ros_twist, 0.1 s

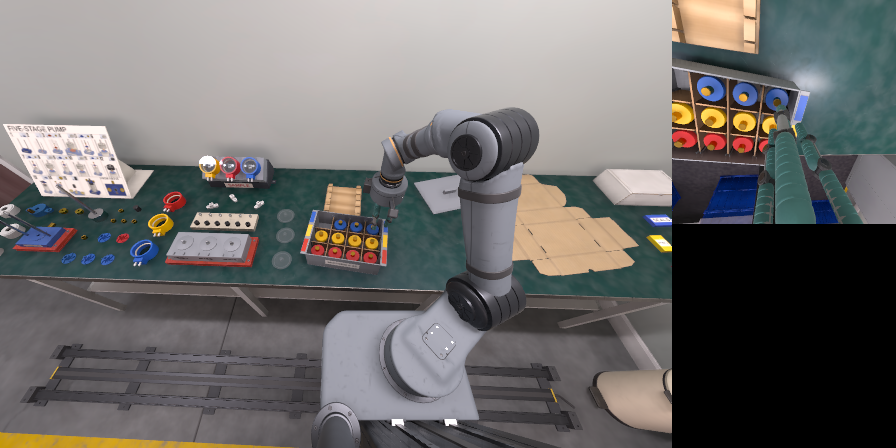R 477 17 126, -1 0 -100, 70 -72 -1, 36. Base. Head 0 54. Camera 13 169 765, 58 0 -81, 0 -100 0

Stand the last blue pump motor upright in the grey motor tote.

twist: {linear: {x: 0.013, y: -0.235, z: 0.000}, angular: {x: 0.00, y: 0.00, z: 0.00}}
gripper: {position: 0.036}
cmd_vel: {linear: {x: 0.000, y: 0.000}, angular: {z: 0.00}}
head: {pan: 0.00, tilt: 0.00}
